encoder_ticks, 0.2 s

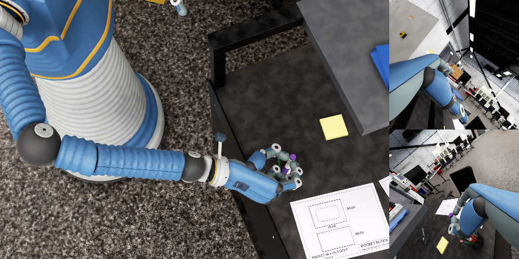R joints 113 49 39 84 -21 7 34, 934 -370 1201, 48 76 -44, 81 -58 -11, 0, tips 30 56 176, 33 91 179, 11 73 101, -19 70 90. L joints 147 -9 51 141 49 106 52, 566 -8 1434, 87 -48 -9, -48 -82 -31, 154, tips 26 17 196, 37 -167 199, 7 -168 200, -22 -169 194. Torso joints 421. Camera 941 -1048 2986, -16 36 -92, 96 29 -5
3338,2603,2494,3000,1812,2132,2430,0,30,56,176,33,91,179,11,73,101,-19,70,90,3717,1945,2629,3653,2607,3258,2638,154,26,17,196,37,-167,199,7,-168,200,-22,-169,194,421

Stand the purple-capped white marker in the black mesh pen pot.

3260,2615,2554,2987,1780,2151,2422,0,31,69,171,35,79,172,11,73,100,-19,70,90,3717,1945,2629,3653,2607,3259,2638,154,26,17,196,37,-167,199,7,-168,200,-22,-169,194,421
